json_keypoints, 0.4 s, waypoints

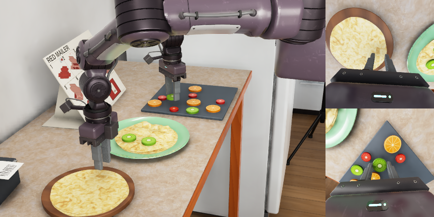R 528 -248 50, 0 0 -100, 78 -62 0, 41. L 526 252 60, 0 0 -100, -3 -100 0, 29. Base. Camera -18 1105 644, 36 -84 -41, -92 -38 -3
{"right": {"points": [528.1, -247.5, 169.8, 504.4, -228.5, 49.8, 552.1, -266.5, 49.8]}, "left": {"points": [525.7, 252.1, 180.0, 525.1, 228.1, 59.9, 526.5, 276.7, 60.0]}, "base": [0.0, 0.0, 0.000]}

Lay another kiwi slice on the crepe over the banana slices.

{"right": {"points": [538.8, -152.4, 190.7, 515.1, -133.9, 70.7, 562.5, -171.3, 70.8]}, "left": {"points": [526.1, 253.7, 179.6, 524.9, 229.5, 59.6, 526.5, 278.1, 59.6]}, "base": [-0.7, -0.4, -0.001]}
